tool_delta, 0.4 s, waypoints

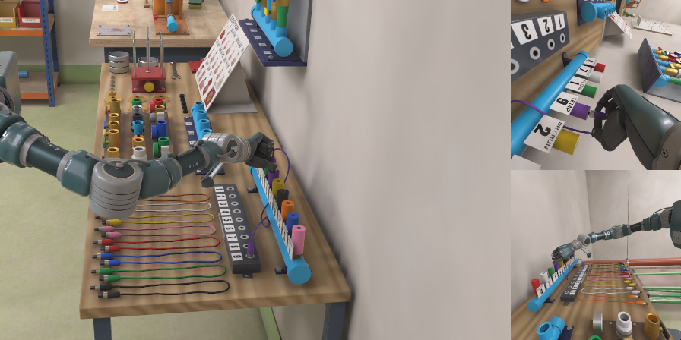R 94 765 1580, 86 49 16, -17 -3 99, 0, tips 12 38 105, 18 60 109, 6 45 63, -10 43 56, -22 42 51. Base. Camera 915, 2 44 90, 100 -5 0

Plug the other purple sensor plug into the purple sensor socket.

R499500503501502499499t509525481i508470476m500499501r500500500l500500500 B500500500
